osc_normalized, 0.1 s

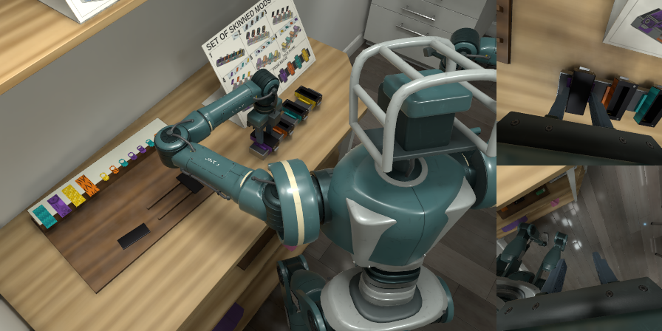R 302 -262 1004, 0 0 -100, 49 -87 1, 50. L 429 185 864, 0 1 -100, 65 -76 -1, 37. Base. Camera -421 374 1876, 59 -9 -80, -20 -98 -3

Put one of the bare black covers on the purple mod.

[0.000, 0.000, 0.000, 0.000, 0.000, 0.000, 0.10, 0.000, 0.000, 0.000, 0.000, 0.000, 0.000, 0.14, 0.000, 0.000, 0.000]
